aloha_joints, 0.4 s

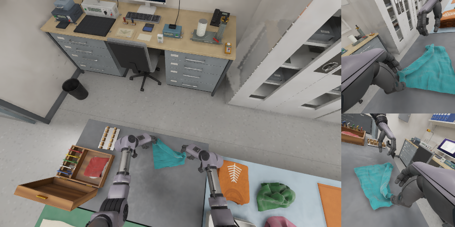R joints -13 -4 90 44 -57 -55, 331 -107 900, -7 30 -95, 76 63 14, 35, tips 15 22 124, 23 72 125, 5 72 125, -11 40 66, -27 38 59. L joints 3 -1 75 44 -65 -61, 404 130 896, -13 -22 -97, -63 77 -9, 35, tips 15 -22 124, 23 -72 125, 5 -72 125, -11 -40 66, -27 -37 59. Torso joints 729. Base. Camera 220 -2 1819, 41 -1 -91, -3 -100 0
[0.055, -0.012, 1.305, 0.765, -1.139, -1.070, 0.37, 0.015, -0.022, 0.124, 0.023, -0.072, 0.125, 0.005, -0.072, 0.125, -0.011, -0.040, 0.066, -0.027, -0.037, 0.059, -0.232, -0.064, 1.579, 0.761, -0.999, -0.957, 0.37, 0.015, 0.022, 0.124, 0.023, 0.072, 0.125, 0.005, 0.072, 0.125, -0.011, 0.040, 0.066, -0.027, 0.038, 0.059, 0.729, 0.000, 0.000, 0.000]

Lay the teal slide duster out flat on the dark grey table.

[0.007, -0.029, 1.351, 0.742, -1.127, -1.076, 0.37, 0.015, -0.021, 0.125, 0.023, -0.072, 0.125, 0.005, -0.073, 0.125, -0.012, -0.040, 0.065, -0.027, -0.037, 0.059, -0.232, -0.065, 1.576, 0.763, -1.043, -1.024, 0.37, 0.015, 0.022, 0.124, 0.023, 0.072, 0.125, 0.005, 0.072, 0.125, -0.012, 0.041, 0.066, -0.027, 0.038, 0.059, 0.729, 0.000, 0.000, 0.000]
